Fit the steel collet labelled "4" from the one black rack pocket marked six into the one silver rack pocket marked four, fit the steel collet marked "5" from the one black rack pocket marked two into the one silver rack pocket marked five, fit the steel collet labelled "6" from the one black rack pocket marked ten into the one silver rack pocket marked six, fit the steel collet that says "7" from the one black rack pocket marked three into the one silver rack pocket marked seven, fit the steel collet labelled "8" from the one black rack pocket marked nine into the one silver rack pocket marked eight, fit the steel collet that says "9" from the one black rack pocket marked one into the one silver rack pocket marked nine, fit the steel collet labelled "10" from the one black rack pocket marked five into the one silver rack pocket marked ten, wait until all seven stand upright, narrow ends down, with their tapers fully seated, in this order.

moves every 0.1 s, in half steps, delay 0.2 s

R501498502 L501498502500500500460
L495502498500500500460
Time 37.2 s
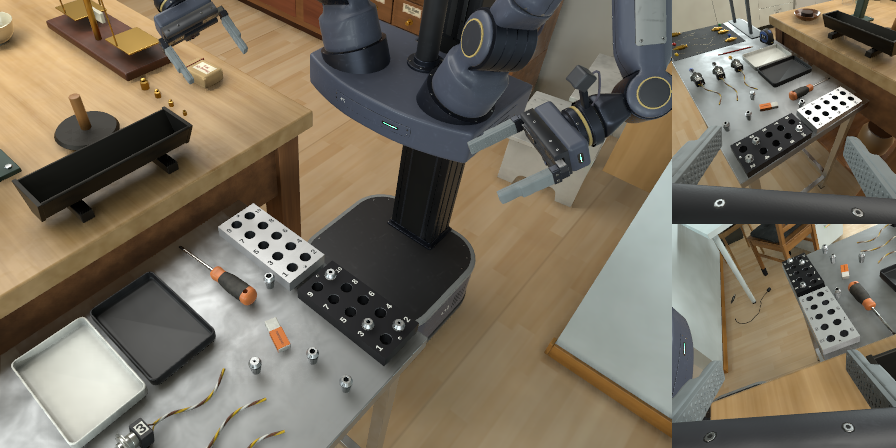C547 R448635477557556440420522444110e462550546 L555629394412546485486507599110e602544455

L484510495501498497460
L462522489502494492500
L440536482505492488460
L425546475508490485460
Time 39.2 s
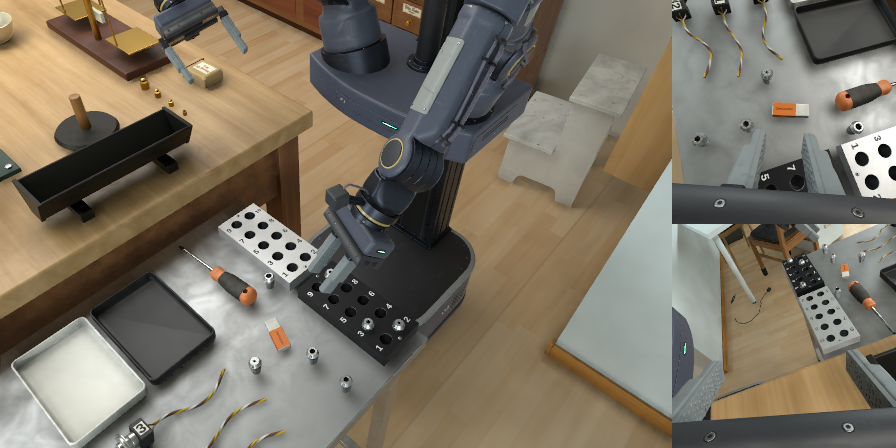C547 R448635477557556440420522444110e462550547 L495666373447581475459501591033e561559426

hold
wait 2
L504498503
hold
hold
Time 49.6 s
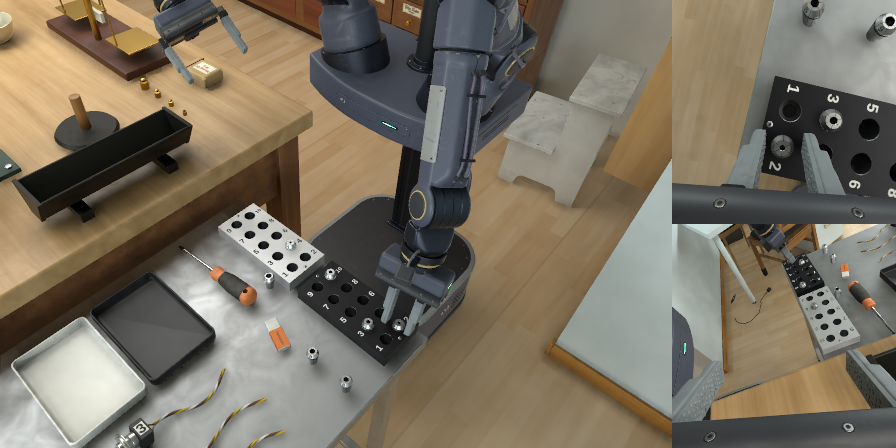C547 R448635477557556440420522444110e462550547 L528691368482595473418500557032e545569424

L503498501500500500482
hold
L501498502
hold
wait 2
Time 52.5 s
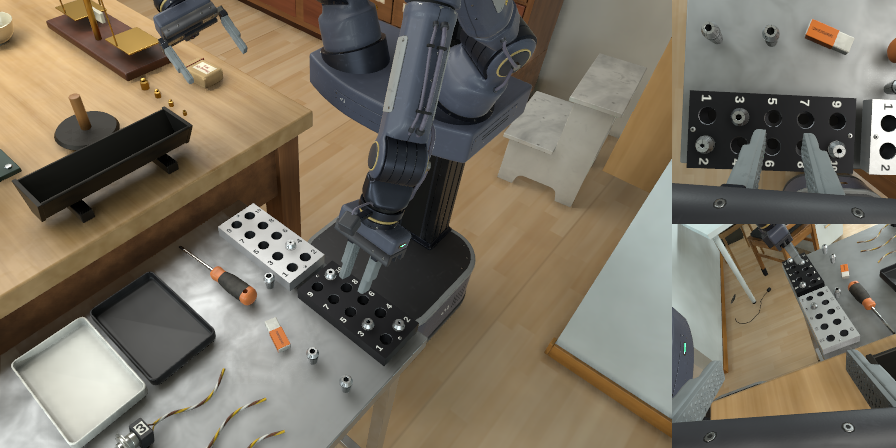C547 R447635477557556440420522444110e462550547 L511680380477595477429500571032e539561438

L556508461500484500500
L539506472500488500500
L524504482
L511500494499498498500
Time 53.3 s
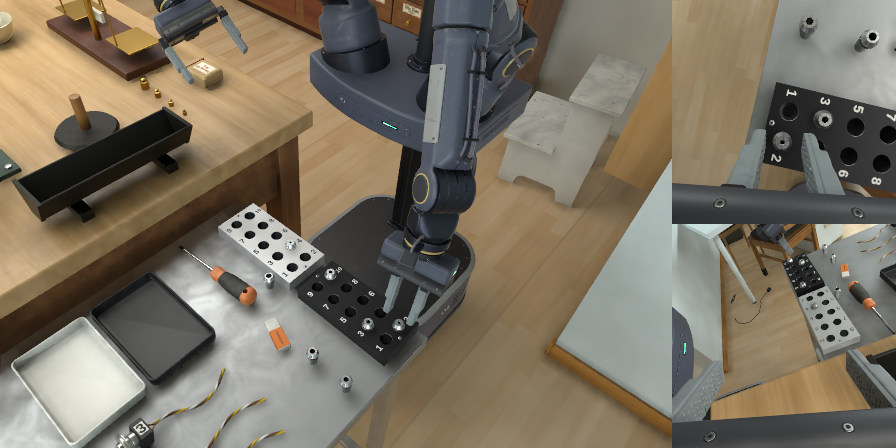C547 R448635477557556440420522444110e462550547 L528683368481595473418500557032e544564430

L503524501
L503532501
L499534503
L501526502
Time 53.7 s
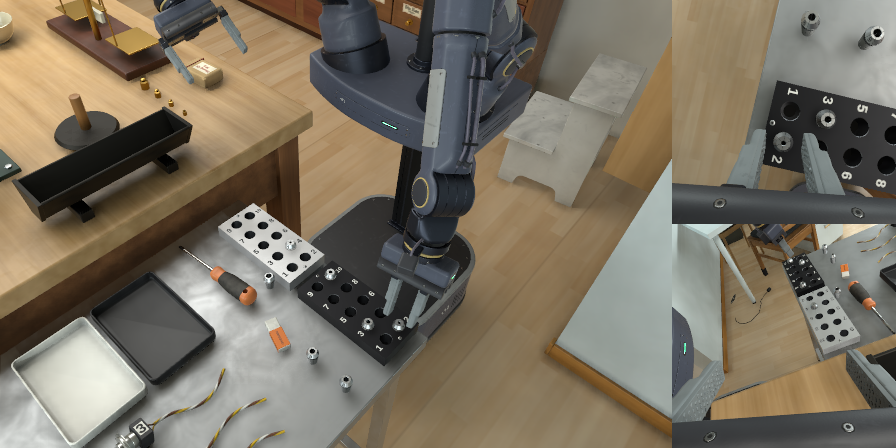C547 R448635477557556440420522444110e462550547 L528686368482595473418501557032e544566428

L503514501
L500504500
hold
L501498502
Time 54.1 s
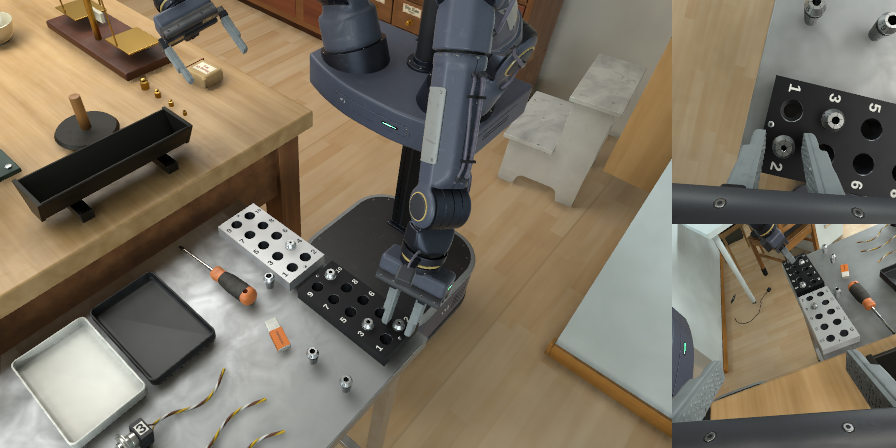C547 R448635477557556440420522444110e462550547 L528691368482595473418500557032e545569424

L503498501498500501482
hold
hold
hold
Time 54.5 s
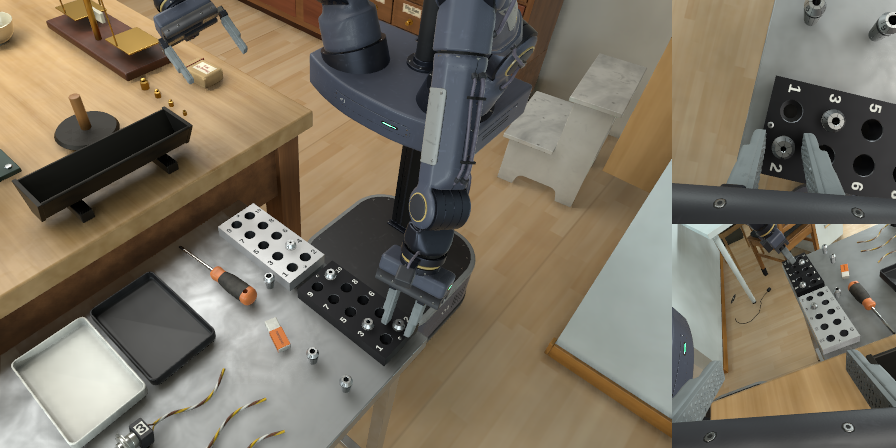C547 R448635477557556440420522444110e462550547 L528692368481594473418501557032e545569424

hold
hold
hold
hold
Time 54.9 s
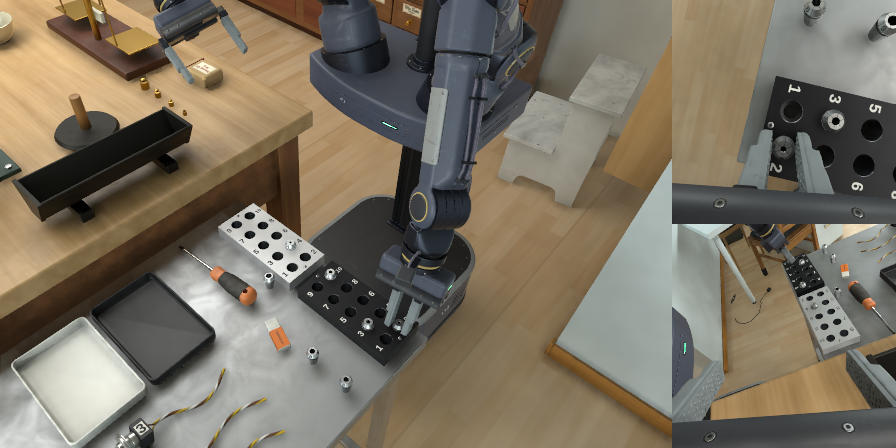C547 R448635477557556440420522444110e462550547 L528692368481594473418500557021e546569424

L501486502
L499470503
L491446509500504500500
L478432519500510500500
L451450540502516499500
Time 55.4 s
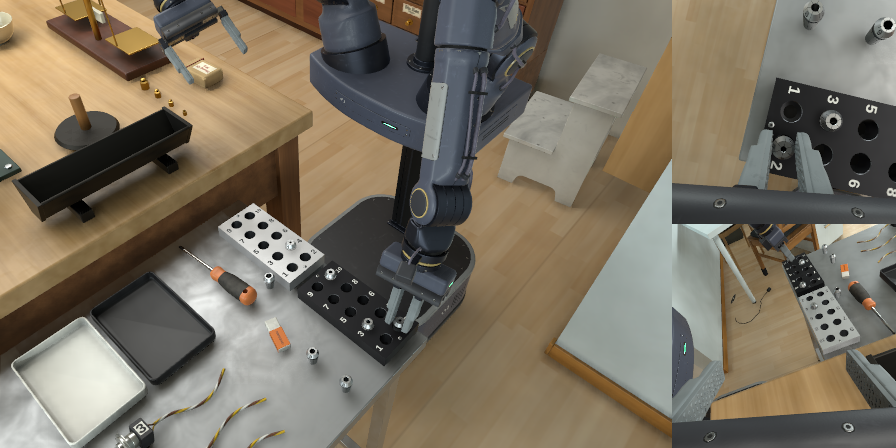C547 R448635477557556440420522444110e462550547 L528689368481594472418501557020e545567426

L427478558502522499500
L414494567500524500500
L410498569501524502500
L414498567501524502500
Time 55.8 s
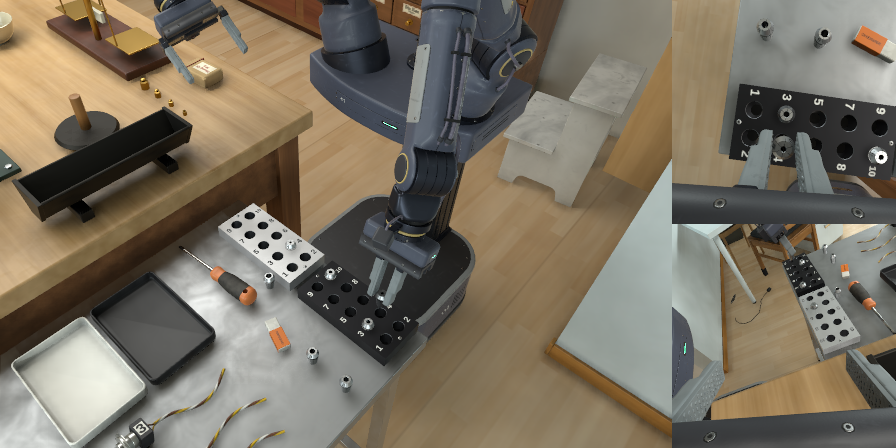C547 R448635477557556440420522444110e462550547 L518679375479595475425500566020e541561436

L411498571501526502500
L413498570500524500500
L413498570500524500500
L414498567499524503500
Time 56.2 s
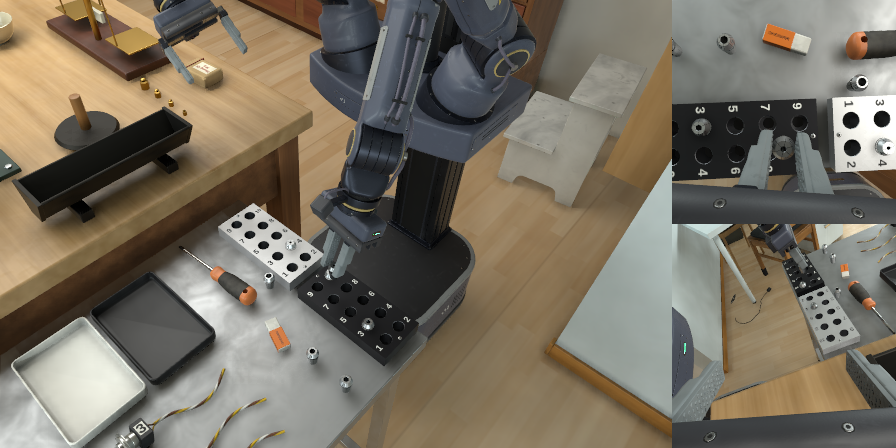C547 R447635477557556440420522444110e462550547 L498678390474594480439500579020e534560445

L414498567499524503500
L421504563500522500500
L427508558500522500500
L454514536501514502500
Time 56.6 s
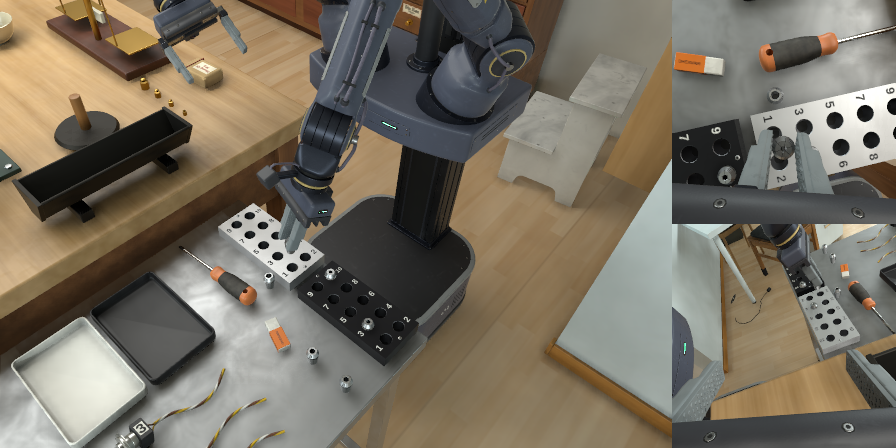C547 R447635477557556440420522444110e462550547 L479679405470594485454500589020e525562454

L480518518501506502500
L497512506
hold
hold
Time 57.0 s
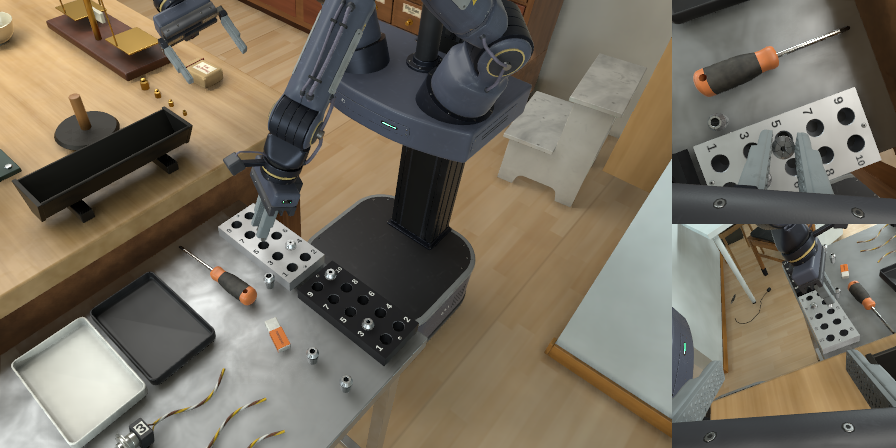C547 R447635477557556440420522444110e462550547 L467682414469594488464500593020e520566458

hold
hold
L504500498
hold
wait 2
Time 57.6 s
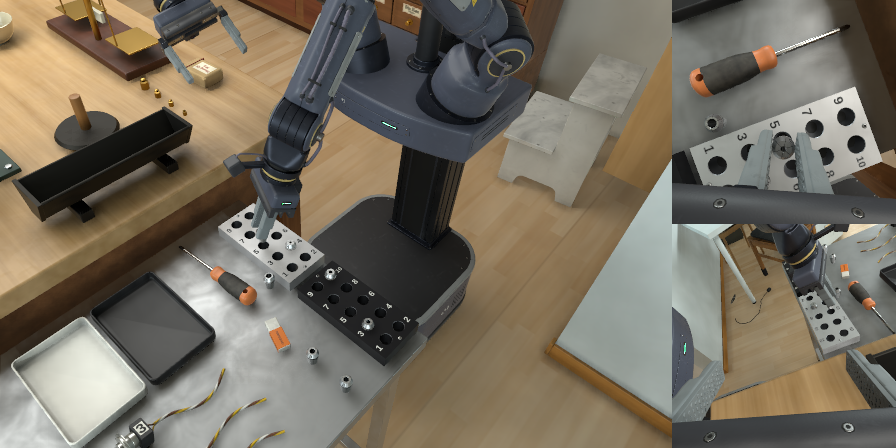C547 R447635477557556440420522444110e462550547 L468683413469594488464499593020e520567457

L503506501
L501514502
L501524502
L503530501
L503528501
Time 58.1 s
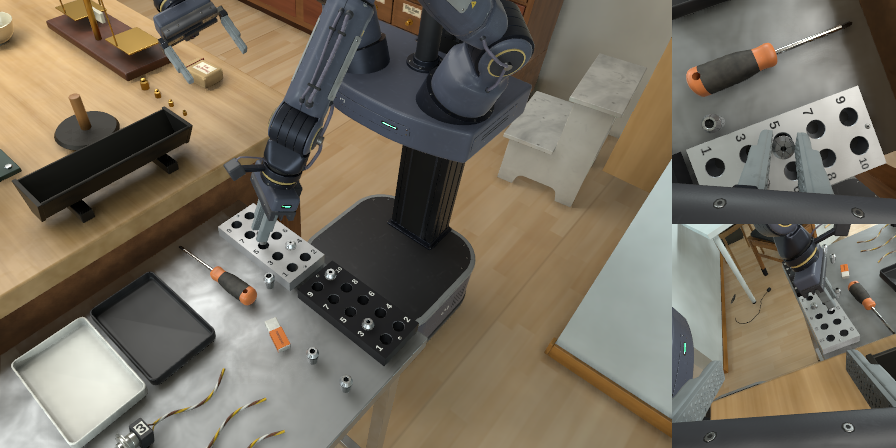C547 R447635477557556440420522444110e462550547 L467685414469594488464500593020e519568457

L503522501
L502514499
L502508499500502500514
L503502501500502500507
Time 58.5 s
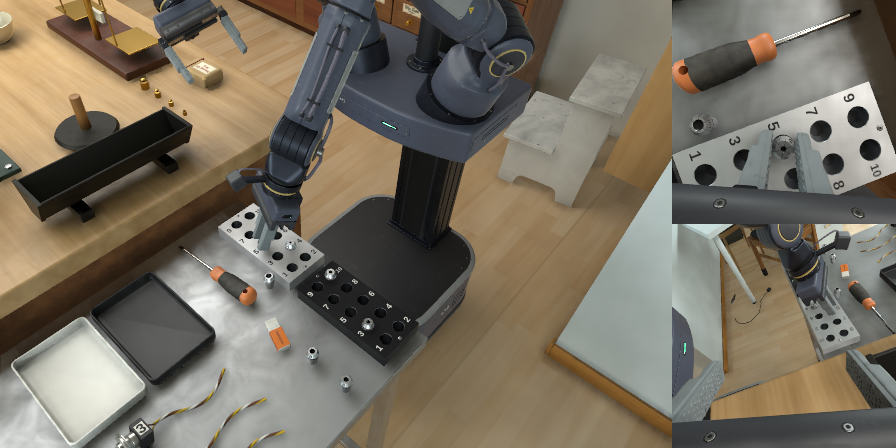C547 R447635477557556440420522444110e462550547 L468691414469594488464500593020e517571454

hold
hold
hold
hold
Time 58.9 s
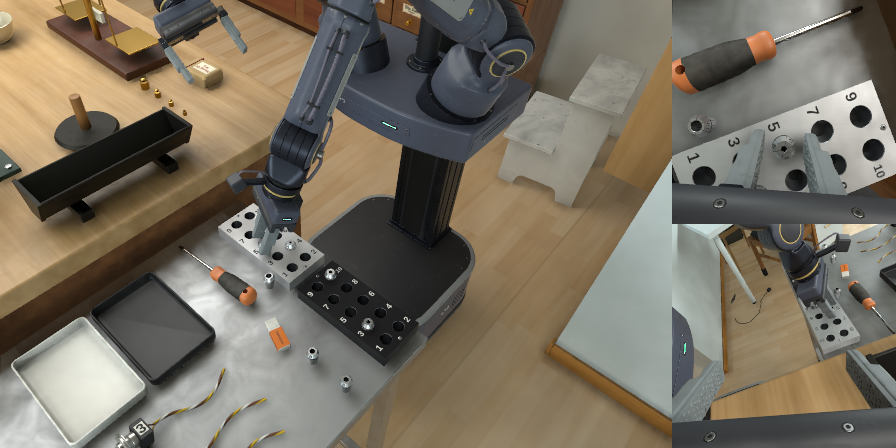C547 R447635477557556440420522444110e462550547 L468692414469594489465500594034e517572453

hold
hold
L503488501
L504474500500498500500
L512454493500494500500
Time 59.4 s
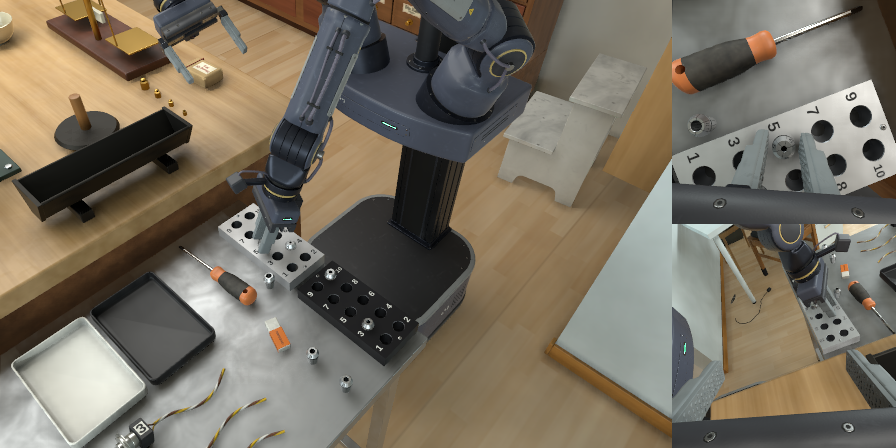C547 R447635477557556440420522444110e462550547 L468692414469594489465500594027e517572453

L528442485500488500505
L556454470500484500500
L580476454499482498500e540472474
L588492448499480498500e542480459
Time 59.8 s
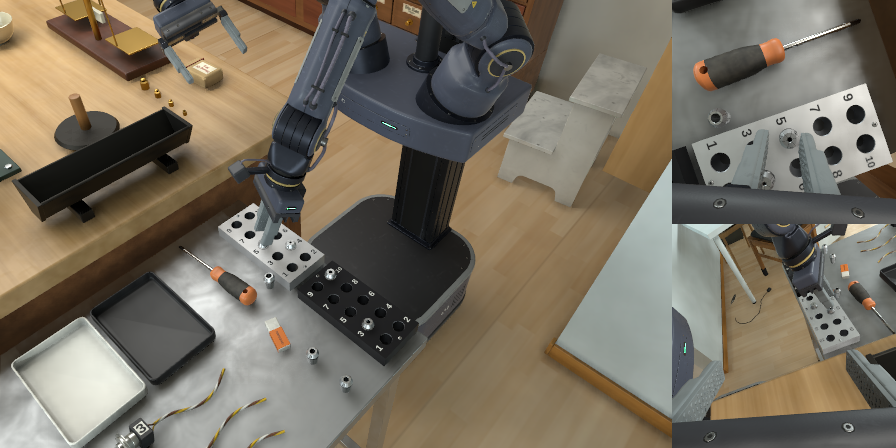C547 R447635477557556440420522444110e462550547 L470683412469594487460500592027e520566457

L590498447500480500500e539484458
L583504453500482500500e534492461
L573508458500484500500e530498463
L549512473500488500500e519504472
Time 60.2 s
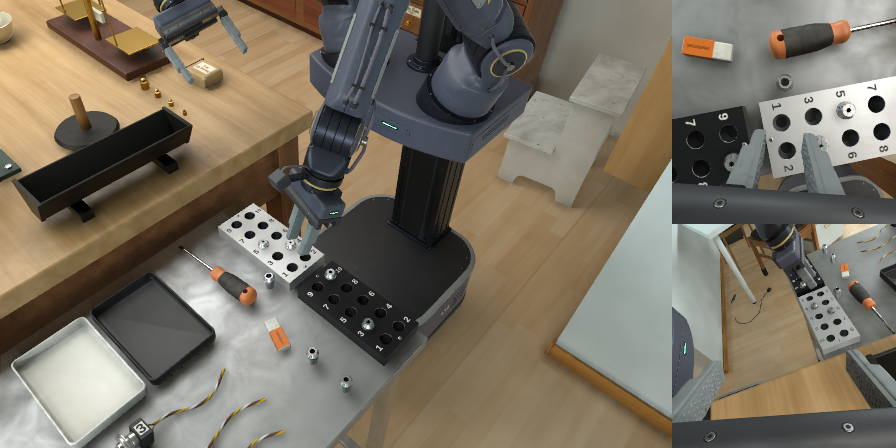C547 R447635477557556440420522444110e462550546 L488680402472594483448500585032e530561450

L527514487e506506481
L510508497499498498500e497506490
L504502498
hold
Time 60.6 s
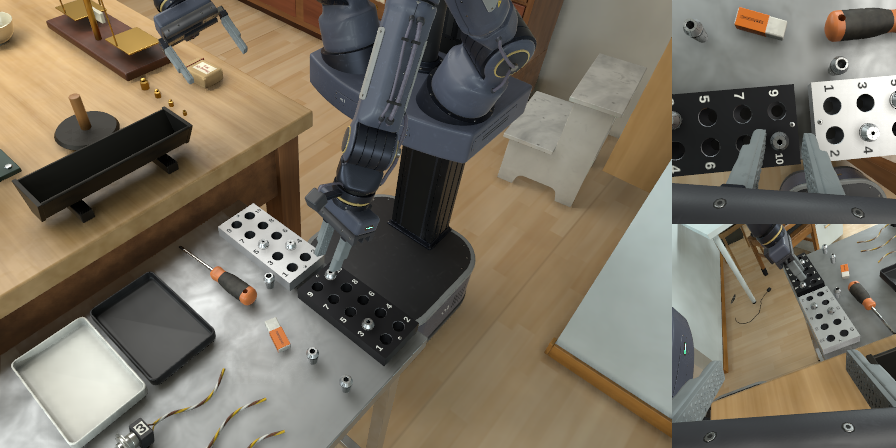C547 R448635477557556440420522444110e462550547 L499683395474594481441500580032e534560443

hold
L503510501
L503524501
L503532501
